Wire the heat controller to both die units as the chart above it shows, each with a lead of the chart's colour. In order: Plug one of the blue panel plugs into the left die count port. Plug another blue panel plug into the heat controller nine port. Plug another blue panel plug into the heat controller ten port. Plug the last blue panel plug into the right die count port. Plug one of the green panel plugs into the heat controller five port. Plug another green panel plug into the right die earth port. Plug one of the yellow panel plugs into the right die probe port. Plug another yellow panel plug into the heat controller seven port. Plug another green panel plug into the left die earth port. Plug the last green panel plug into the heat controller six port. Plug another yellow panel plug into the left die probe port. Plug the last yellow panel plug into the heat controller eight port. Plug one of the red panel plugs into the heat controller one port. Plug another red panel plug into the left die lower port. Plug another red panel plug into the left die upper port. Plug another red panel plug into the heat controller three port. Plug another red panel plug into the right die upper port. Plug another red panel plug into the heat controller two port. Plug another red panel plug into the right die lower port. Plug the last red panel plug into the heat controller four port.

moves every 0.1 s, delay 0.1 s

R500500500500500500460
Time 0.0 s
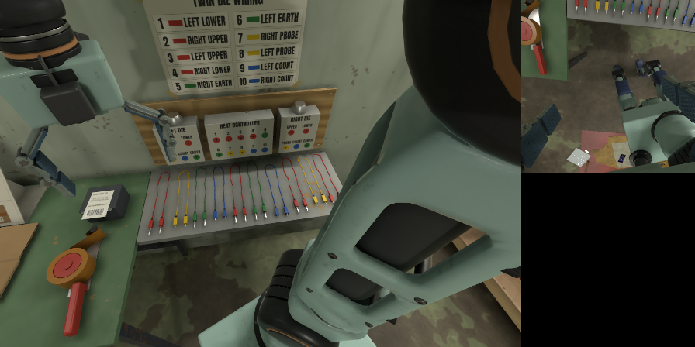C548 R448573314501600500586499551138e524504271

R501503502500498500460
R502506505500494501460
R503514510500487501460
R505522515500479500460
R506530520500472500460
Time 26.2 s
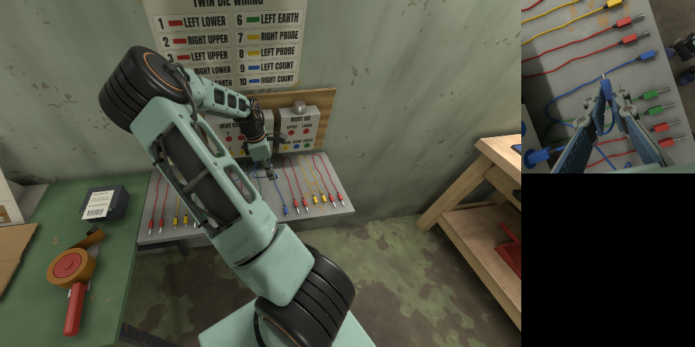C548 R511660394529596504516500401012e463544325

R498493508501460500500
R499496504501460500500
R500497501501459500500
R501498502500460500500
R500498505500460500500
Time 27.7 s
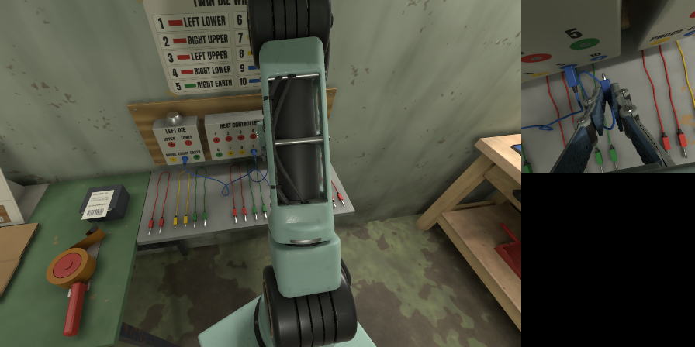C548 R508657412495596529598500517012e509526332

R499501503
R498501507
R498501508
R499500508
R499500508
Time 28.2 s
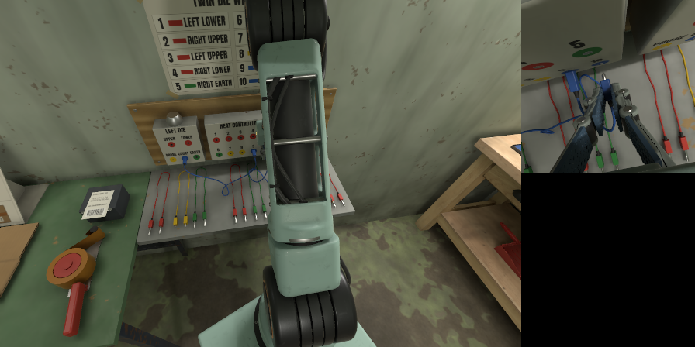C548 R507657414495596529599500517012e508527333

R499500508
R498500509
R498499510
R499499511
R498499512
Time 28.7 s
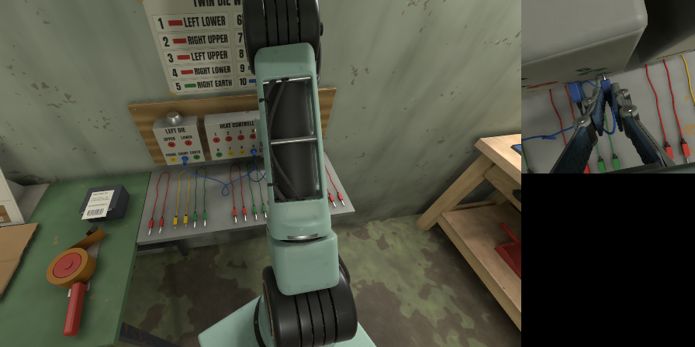C548 R507658418495596528599500517012e507529336

R499499511
R499499509
R500499502
R501499496
hold
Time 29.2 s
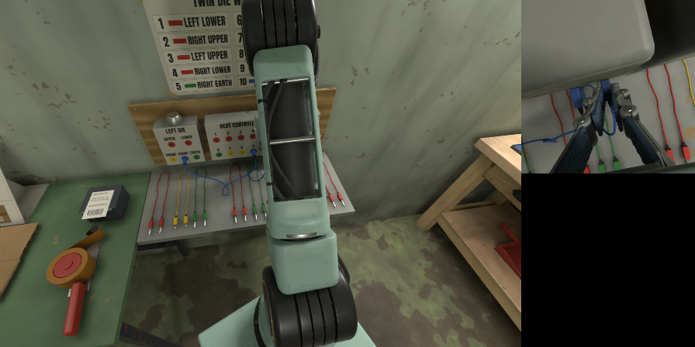C548 R506658420495596528599500517012e507530336

R501498496
hold
hold
R500499499
hold
hold
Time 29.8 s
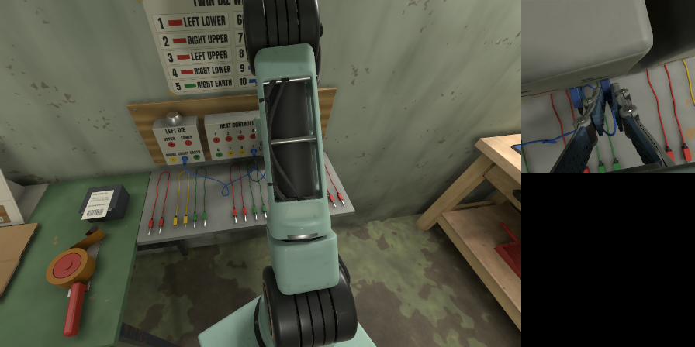C548 R506658419495595529599500517012e507530336

hold
R500500500
hold
hold
hold
R500500500500500500511
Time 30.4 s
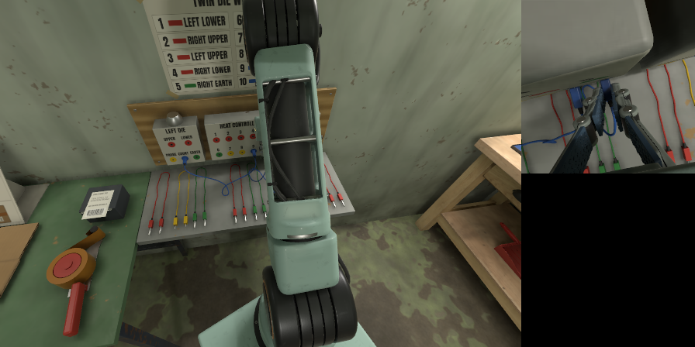C548 R506658419495596529599500517012e507530336

hold
hold
hold
R500498499
R501492495
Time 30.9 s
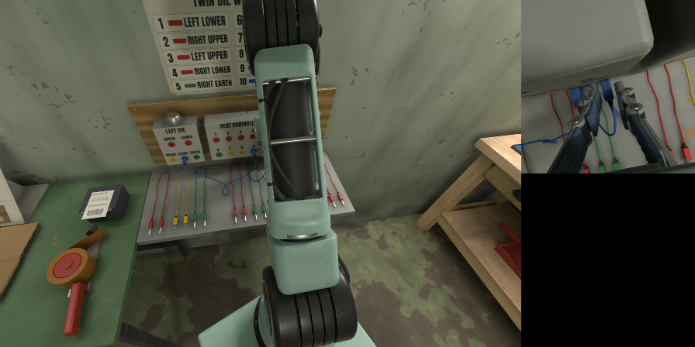C548 R506658419495596529599500517023e507530336

R502485488500501500500
R504482474500505500500
R506483461500511500500
R507491453499522500500
R508498451499531500500
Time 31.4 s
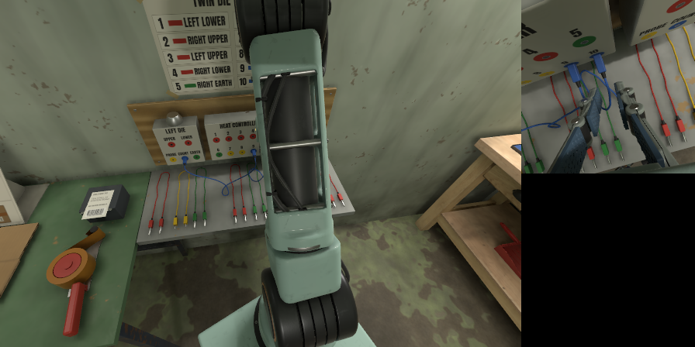C548 R509650406499595530600500504023e506521326

R508502453499537500500
R509502457498539500500
R510502462498540500500
R510502466499542499500
R510503470499542499500
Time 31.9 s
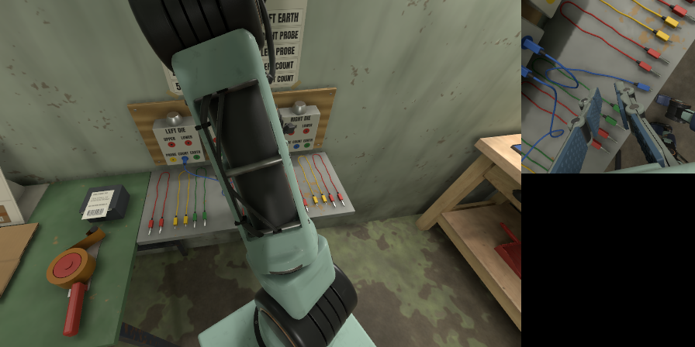C548 R514650383517596524579501438023e489517311

R509504474498542499500
R509506479498543499500
R509508482499544499500
R509510487499542500500e471529515
R509512491499544500500e477532522
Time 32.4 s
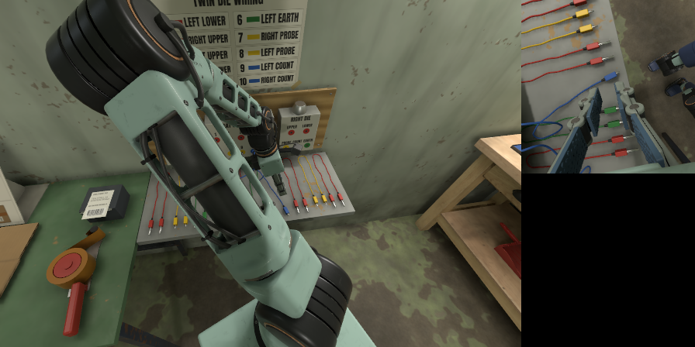C548 R519652370529596503509500400023e470526309

R508514497499543500500e485532528
R508514501499542500500
R508515503500543500500
R508517503500544500500
R508518502500542500500
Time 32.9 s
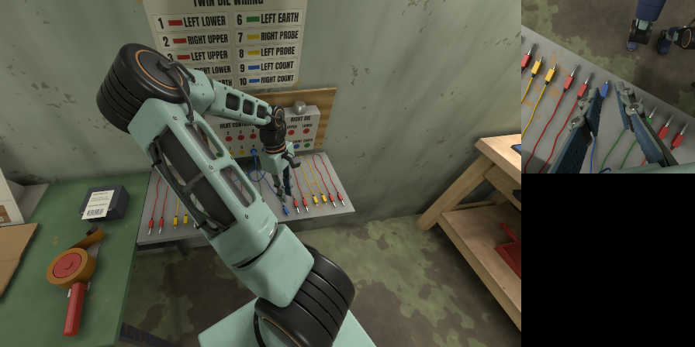C548 R523660370522595480433500426023e462544324

R508519502500539500500
R506518501500534501500
R504515501500526501500
R502511500500516500500
R500509500500509500500
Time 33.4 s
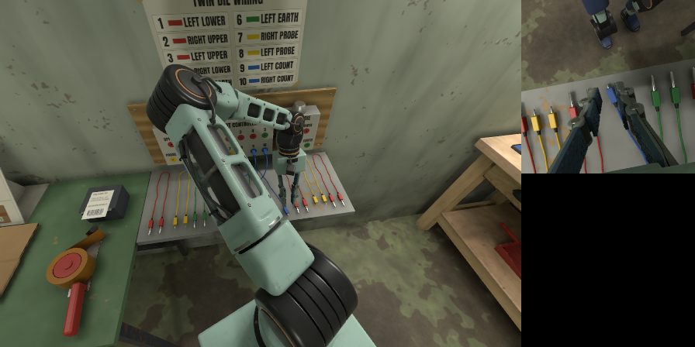C548 R526669370506595471402500479023e468556339

R500505500
hold
hold
hold
R499502504500495500500
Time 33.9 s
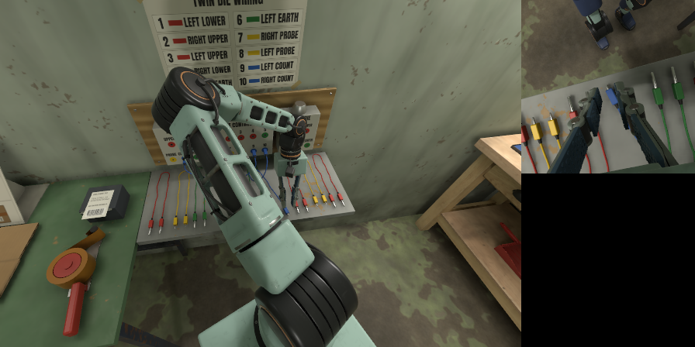C548 R526671370504595471401500484023e469558341

R498504507501491500500
R497511510501487500500
R496517510500486500500
R497521507500490500500
R499521503500495500500e497515505
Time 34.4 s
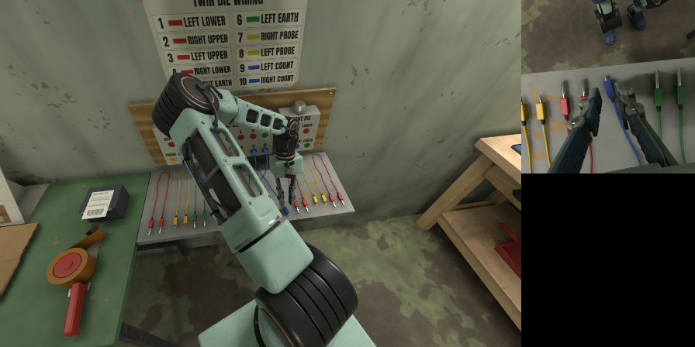C548 R525676375510595472406500465023e468560341

R500517500
R500513500501500500500
R500509500
R500506500500500500477
hold
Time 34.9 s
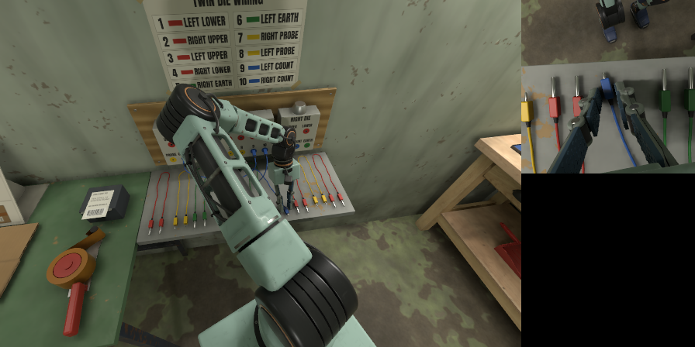C548 R525684375511596473407500463023e467566343

hold
hold
hold
hold
R500499500
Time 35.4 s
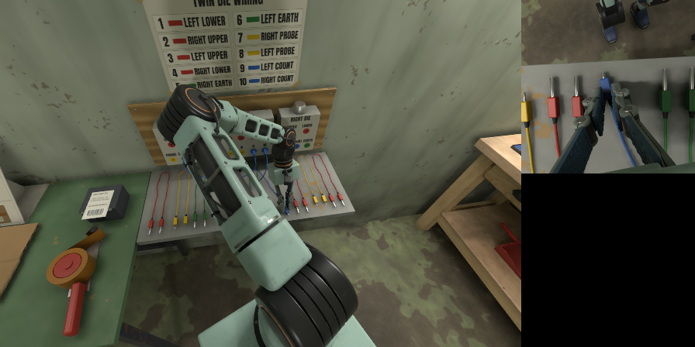C548 R525684375511596472407500463012e468567344

R500493500500499500500
R500486500500496500500
R500477500501487500500
R500469500500477500500
R501464499500469499500
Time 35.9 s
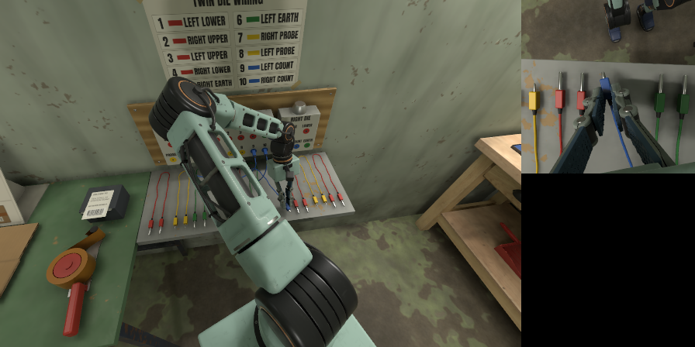C548 R525677375514596475413500451012e467562341

R504464500500464499500
R506467500500462500500
R508470501500462500500e502467474
R508473503500461499500
R508475506500460499500
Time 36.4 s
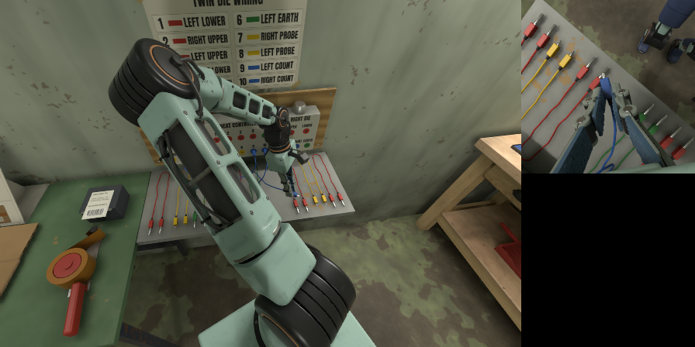C548 R528659375527596490464500407012e465543327

R509480509500461499500
R510484511500461500500
R510488514500460500500
R510491517501460500500
R510495519501460500500
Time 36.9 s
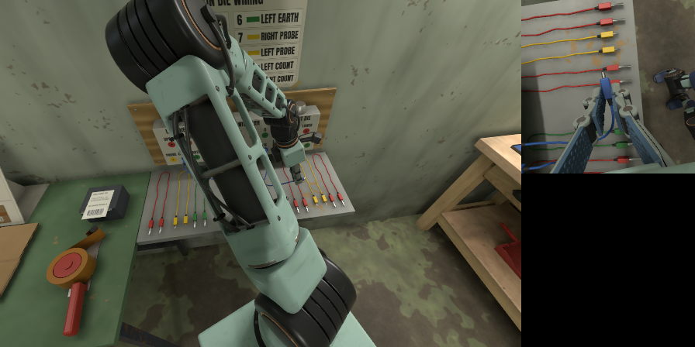C548 R533650381527596511538500408012e478526318

R510497520501460500500
R511499522501460500500
R511499524501461500500
R511498528501461500500
R510499530501462500500
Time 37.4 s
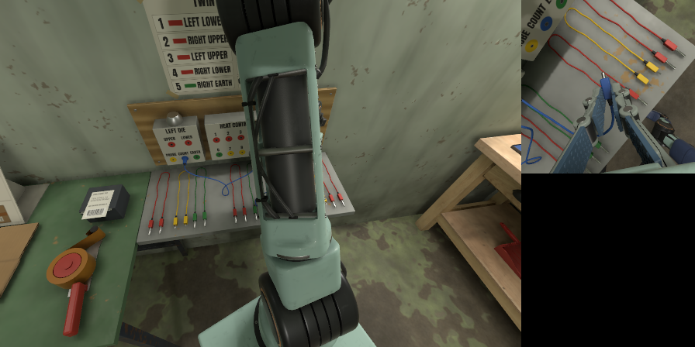C548 R538650393513596527591500458012e504518320

R509504535501462500500
R507509536500467501500
R503514535500477501500
R499516532501488501500
R497512523501495500500
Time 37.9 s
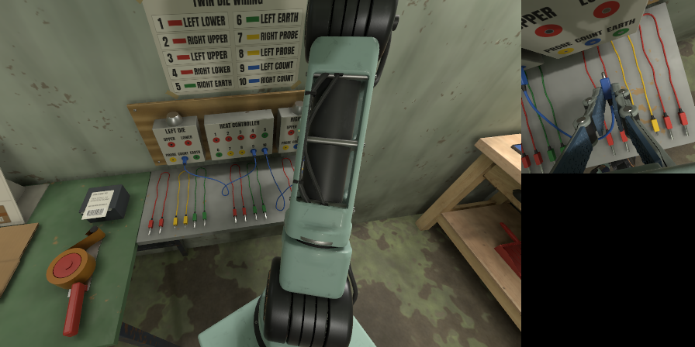C548 R541654411495596528599500514012e526524330

R497507514
R498503506
hold
hold
hold
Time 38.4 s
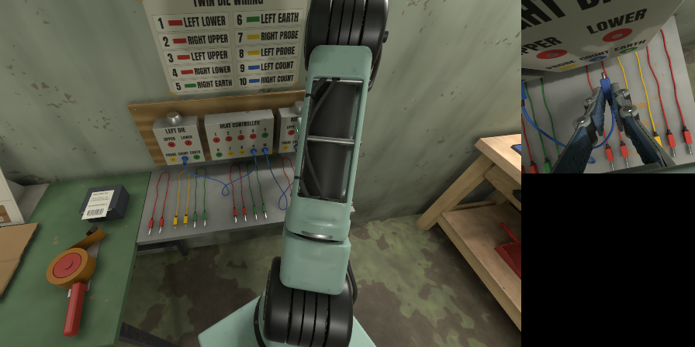C548 R541657417495596529599500517012e527529336

R498501503499500500500
R496502506497500500500
R497502507
R498500507
R499500507
R499500509
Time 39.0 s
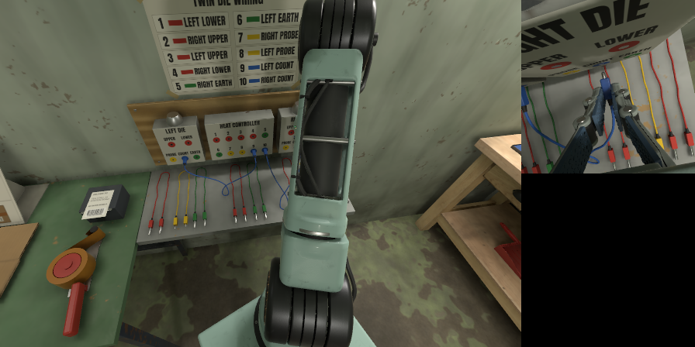C548 R539657420495596526599500517012e526532338

R498500509
R498500510
R498500511
R498500513
R498500512
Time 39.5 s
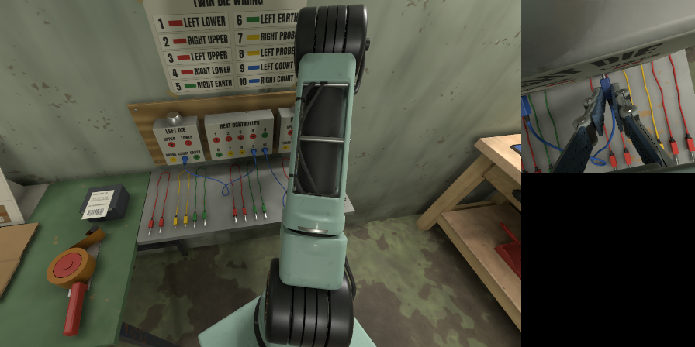C548 R539657424495597525599501517012e525534341

R498500509
R499500502
R500500497
R500500496
hold
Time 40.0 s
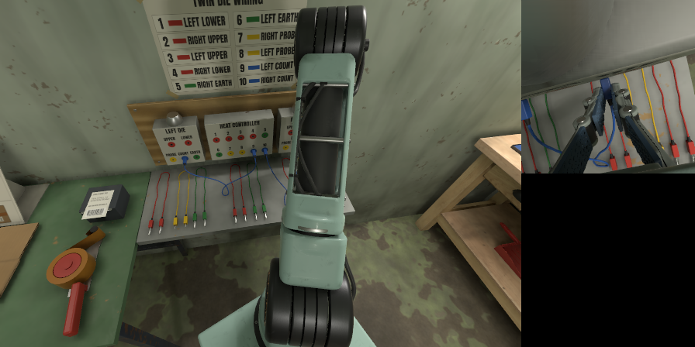C548 R539658424495596526599500517012e525534340

hold
R500499499500500500500
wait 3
R500500500
hold
hold
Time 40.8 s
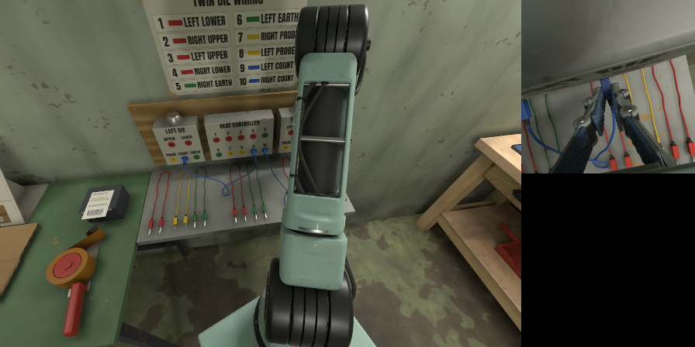C548 R539658424495596527599500517012e525534340

hold
R500500500500500500511
hold
hold
hold
R500498499
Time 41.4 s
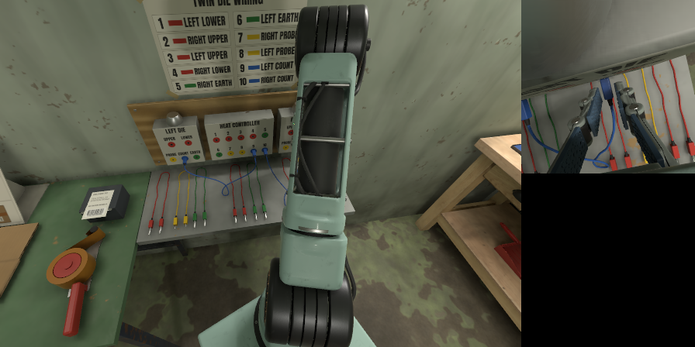C548 R539658424495596527599500517023e525534340

R500492496499500500500
R501486490499501500500
R503483477500506500500
R504484464500514500500
R499491458499525500500
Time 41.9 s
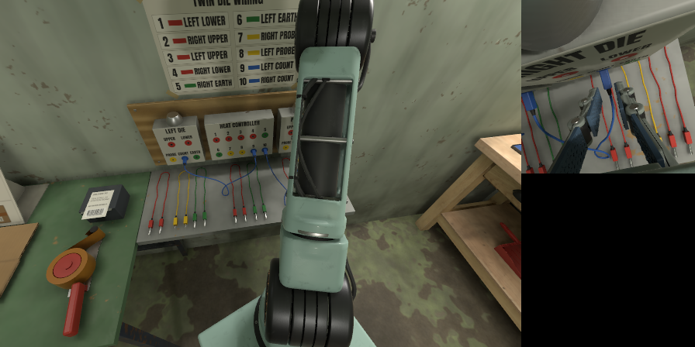C548 R540653419496596527599500513023e524529335

R492498457499534500500
R486501459499539500500
R482501462499541500500
R479502466499541500500
R478503469499540499500
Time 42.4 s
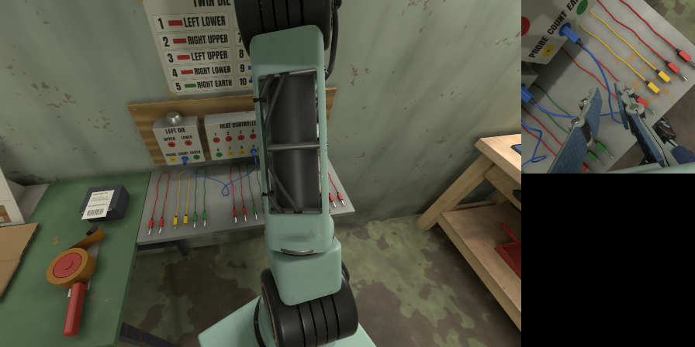C548 R535650397512596525588501452023e505519323

R477504471499542499500
R476505475499542499500
R475507479499542499500e443526495
R474509482499542499500
R474510486499542499500
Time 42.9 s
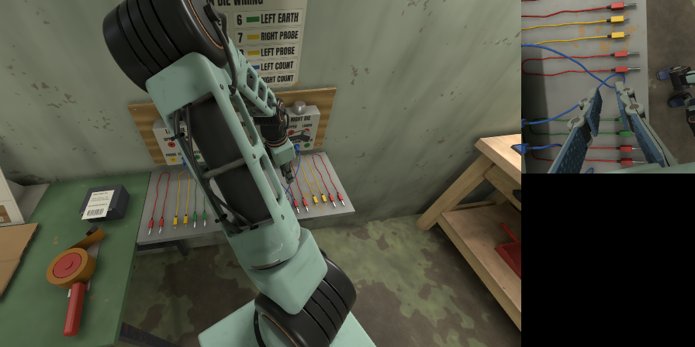C548 R523652382527596509529501404023e475527317

R474512489499542499500
R474513494499542500500
R474514496499542500500
R474516497499542500500
R476517498499541500500
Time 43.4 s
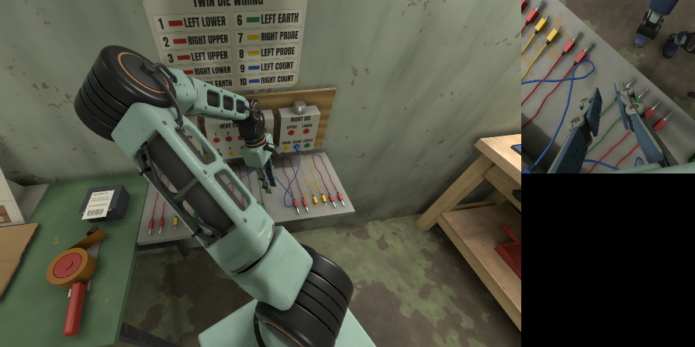C548 R508658377526595486452501413023e458544320

R477518498499542501500
R480518498500539501500
R485516498500532501500
R490514498500525501500
R496512499500517500500
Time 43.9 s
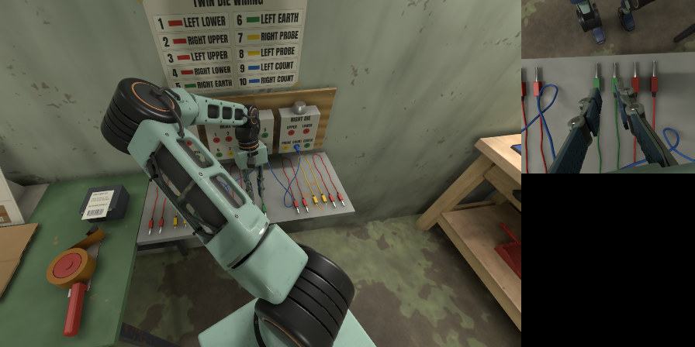C548 R497667376511595472406501466023e456557328

R499509500500509500500
R500505500
hold
hold
R501505500500500501500e499505501
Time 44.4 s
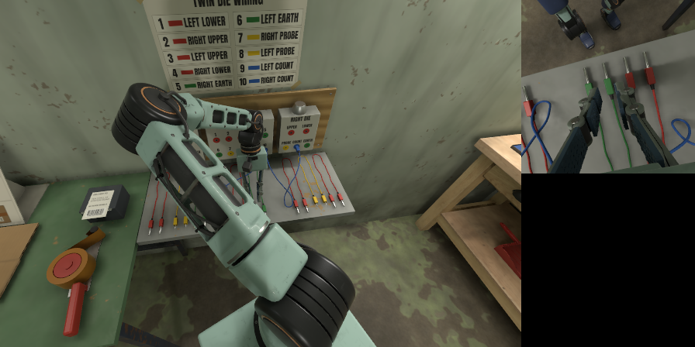C548 R496671376506595471401501483023e456559330

R501512499500501501500
R501520499
R501523499
R500522500501500500500
R500517500
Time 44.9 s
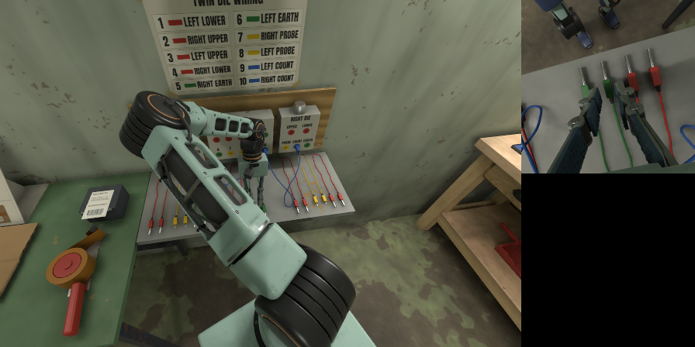C548 R496680375505595470401500484023e456564333

R499512500
R500507500500500500477
R500503500
hold
R500500500
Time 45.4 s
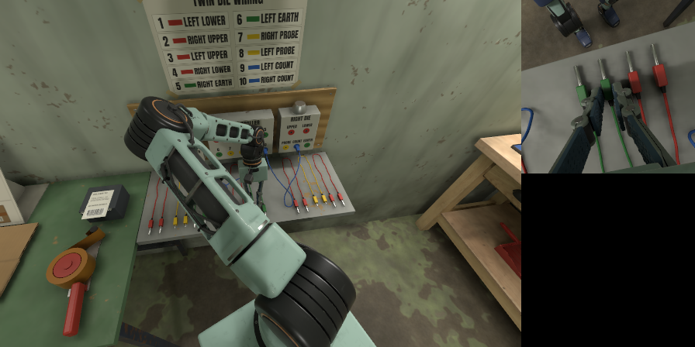C548 R496684375505596471401500484013e456567334

hold
hold
R500499500
R500493500500498500500
R500486500500495500500
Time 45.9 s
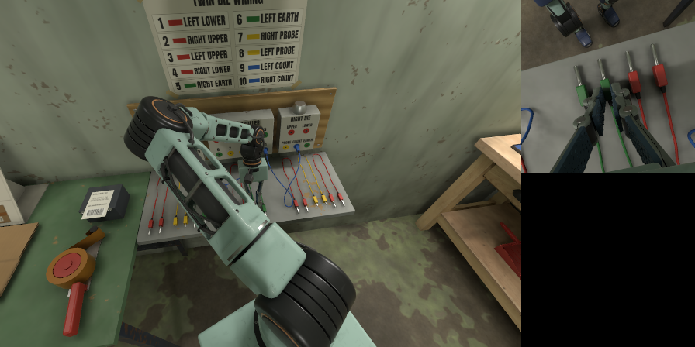C548 R496684375505596471401500483012e456567334

R499475501500487500500
R498467503500478500500
R498462508500470500500e494478481
R499462513500465500500e496479482
R500463517500463500500e499479484
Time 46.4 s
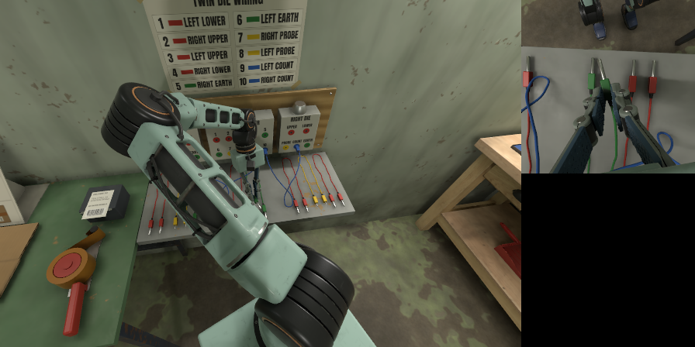C548 R495668378515596475415500448012e455558327

R502465520500462500500
R503468520500461500500
R504470520501461500500
R505472519501461500500
R506474518501461499500
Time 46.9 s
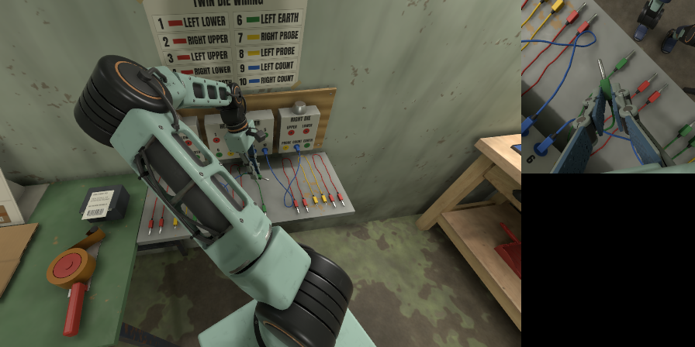C548 R497650388527596491471499404012e457545319

R507478516501460499500
R508480514501459500500
R509484512500460500500
R510488510500460500500
R511492506501459500500
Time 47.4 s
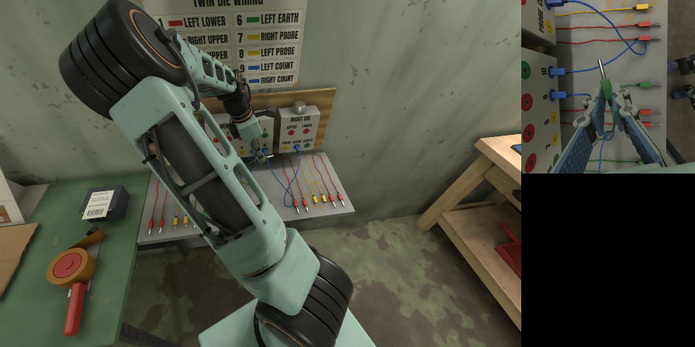C548 R501640396526596513546499411012e467530313

R512496502501459500500
R512498502501459500500
R512498505500459500500
R511498510500459500500
R509498514500461500500
